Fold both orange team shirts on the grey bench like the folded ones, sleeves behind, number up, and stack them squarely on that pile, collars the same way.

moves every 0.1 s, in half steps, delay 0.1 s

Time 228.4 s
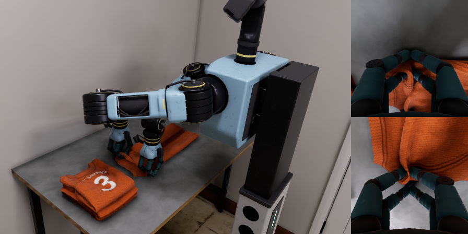C527 R486681490499600500561500579000t519490630i519506628m481505628r481495628e526602551 L452681516500600500561500579000t519508630i519495629m481492630r481510629e450595446

Rt500525484i500466474m500468474r500532475 Li500501502m500497501
Rm500468474 L502506499t500496500i500503500
Rr500532474 Lt500494500i500505500r500504502
L502504499t500494499i500506499
Lt500493499i500506499
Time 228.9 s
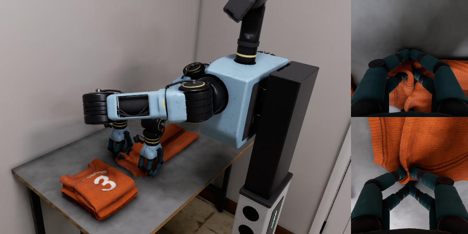C527 R486681490499600500561500579000t519490629i519506628m481504628r481495628e526602551 L452681516500600500561500579000t519507632i519494632m481491630r481511629e450595446

R500504500 Lt500489494i500515492m500512495r500491497
Lt500479487i500530479m500528484r500475487
Lt500470478i500542464m500538470r500464474
Li500542464m500537471r500464474
hold
